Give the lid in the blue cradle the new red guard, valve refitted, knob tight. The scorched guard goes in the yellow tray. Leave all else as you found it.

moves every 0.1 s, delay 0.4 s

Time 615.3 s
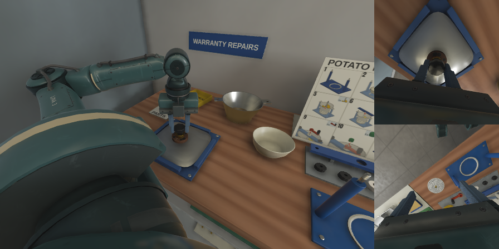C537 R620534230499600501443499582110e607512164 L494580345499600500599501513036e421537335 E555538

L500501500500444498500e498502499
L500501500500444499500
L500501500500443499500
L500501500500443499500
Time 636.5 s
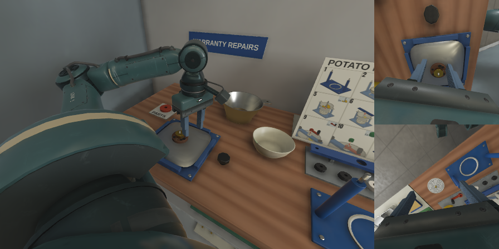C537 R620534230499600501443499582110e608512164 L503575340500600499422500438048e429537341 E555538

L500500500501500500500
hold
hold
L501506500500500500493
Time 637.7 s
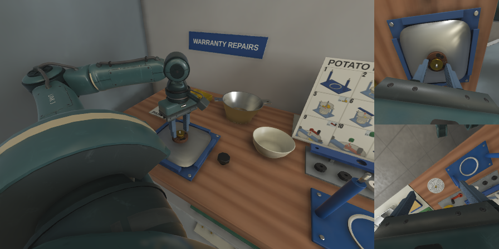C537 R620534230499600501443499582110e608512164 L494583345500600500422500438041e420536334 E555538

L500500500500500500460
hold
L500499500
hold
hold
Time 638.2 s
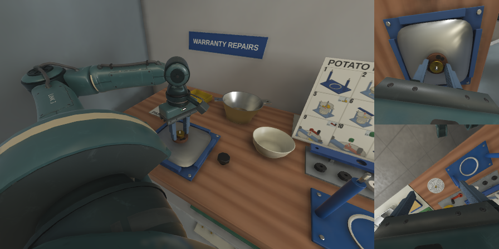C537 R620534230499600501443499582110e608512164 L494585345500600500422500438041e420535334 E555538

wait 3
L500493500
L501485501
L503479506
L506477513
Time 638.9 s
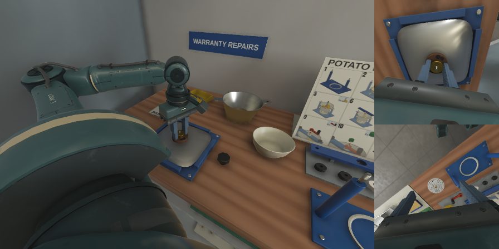C537 R620534230499600501443499582110e608512164 L494585345500600500422500438029e420535334 E555538

L512483528
L518491540
L521497547
L522500548
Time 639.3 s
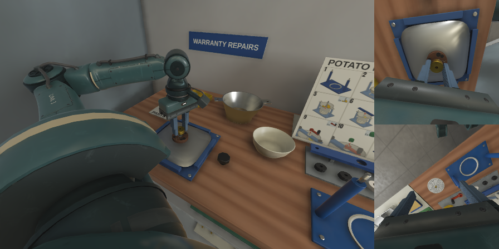C537 R620534230499600501443499582110e608512164 L495579346500600500422500438029e421536335 E555538

L521502548
L520505545e530503515
L517514537e524503511
L512524527e515503507
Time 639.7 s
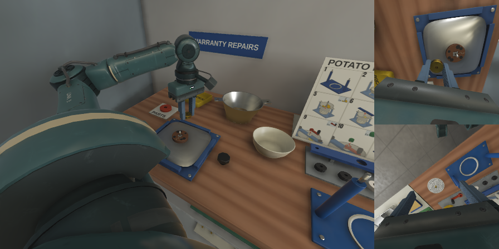C537 R620534230499600501443499582110e608512164 L502574361500600499422500438029e431538342 E555538

L506531515
L502532506
L500529501
L500524500
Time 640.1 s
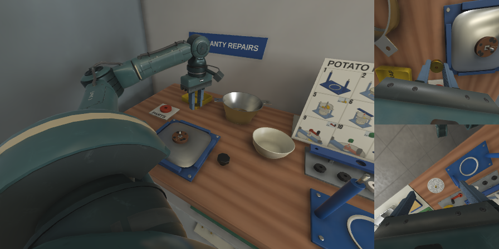C537 R620534230499600501443499582110e608512164 L510578379500600499422499438029e444540348 E555538

L500517500
L500511500
L500506499
hold
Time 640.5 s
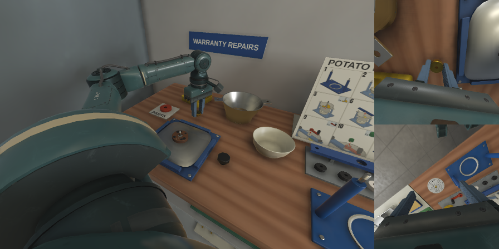C537 R620534230499600501443499582110e608512164 L512590383500600500422500438029e445542349 E555538

hold
L500501500500500500540
L500500500500500500540
L500500500500500500540
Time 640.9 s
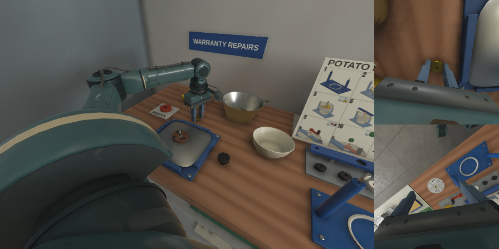C537 R620534230499600501443499582110e608512164 L512595383500600500422500438029e445543349 E555538

L500500499500500500532
hold
hold
hold
hold
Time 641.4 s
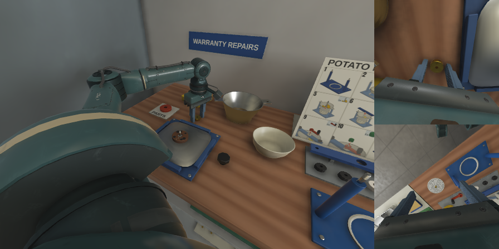C537 R620534230499600501443499582110e608512164 L512595383500600500422500438048e445543349 E555538

L500493500
L499483500
L500469500
L499461497500502500500
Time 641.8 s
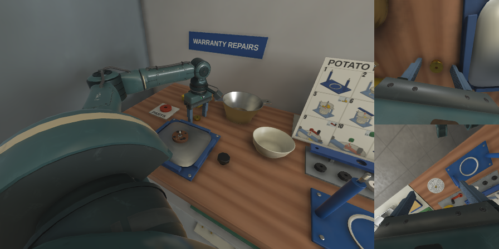C537 R620534230499600501443499582110e608512164 L512595382500600500422500438071e445543349 E555538

L493462484500511500500
L486471470500522500500
L481484459500529500500
L479494454500533500500
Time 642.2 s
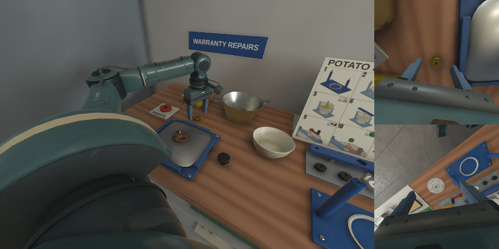C537 R620534230499600501443499582110e608512164 L512588382500600500422500438071e445542349 E555538

L478500452499534501500
L479502453499534501500
L481508457500531501500
L483515462500527500500
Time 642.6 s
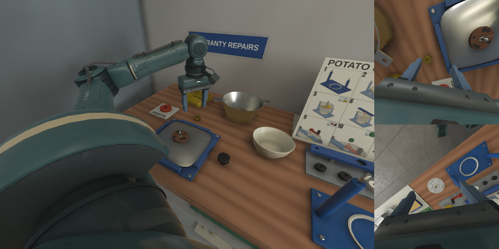C537 R620534230499600501443499582110e608512164 L507576372501600501408501461071e438539346 E555538

L489521475499518500500
L495522488499509500500
L498520496e497503498
L499514499
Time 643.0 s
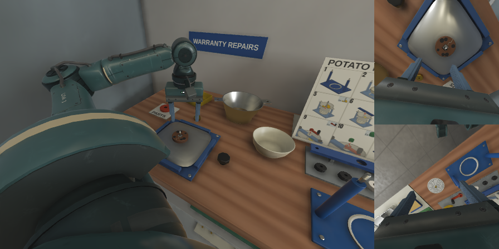C537 R620534230499600501443499582110e608512164 L498576352500600501400500508071e425536338 E555538

L500507500
hold
hold
hold
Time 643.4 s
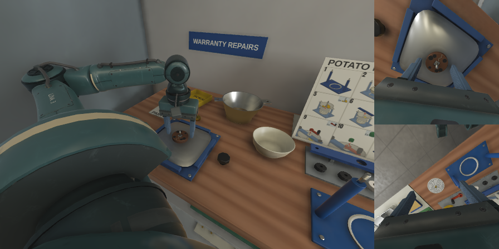C537 R620534230499600501443499582110e608512164 L494585345500600500403500526071e420536334 E555538

L500500500500500500460
L500500500500500500460
L500500500500500500460
L500500500500500500460
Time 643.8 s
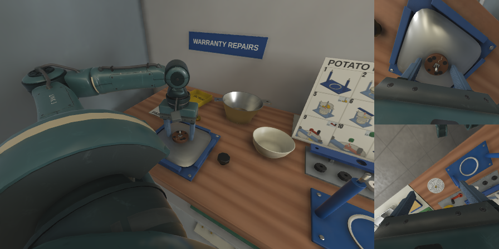C537 R620534230499600501443499582110e608512164 L494587345500600500403500525071e420536334 E555538

L500500500500500500490
L500500500500500500490
L500500500500500500490
hold
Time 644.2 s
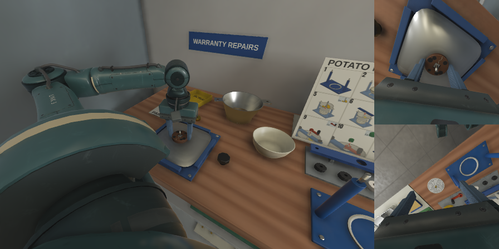C537 R620534230499600501443499582110e608512164 L494587345500600500403500525055e420536334 E555538

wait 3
L500492501
L500484501
L500477501
L501475505
L505481522502500500500
L509489541504500499500
L510497552505500499500
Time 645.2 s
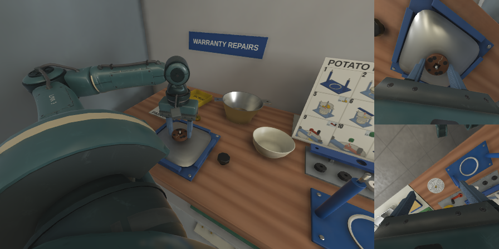C537 R620534230499600501443499582110e608512164 L494584345500600500403500525054e420536334 E555538

L510502554506500499500
L511504555506500499500
L511504555506500498500
L511504555507500498500
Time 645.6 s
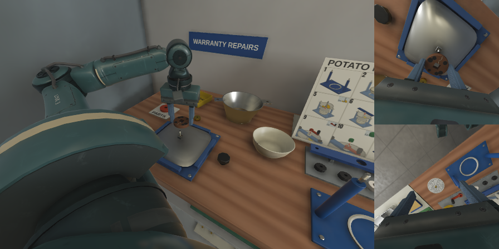C537 R620534230499600501443499582110e608512164 L497576355501600502403500525055e424537337 E555538

L511504556507500499500
L511504556506500499500
L511504556506500498500
L511504556507500498500
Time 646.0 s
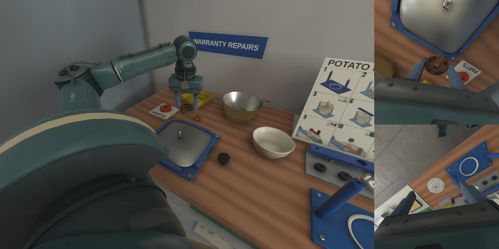C537 R620534230499600501443499582110e608512164 L501577374502600508403500525055e432538343 E555538

L511504555507500499500
L511504555507500499500e537499511
L511504553506500499500
L508502542505500499500
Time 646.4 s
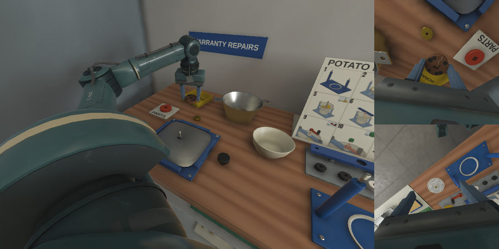C537 R620534230499600501443499582110e608512164 L506579400505598517403501525055e443540348 E555538

L506502528504500499500
L503500514
L501500505502500500500
hold
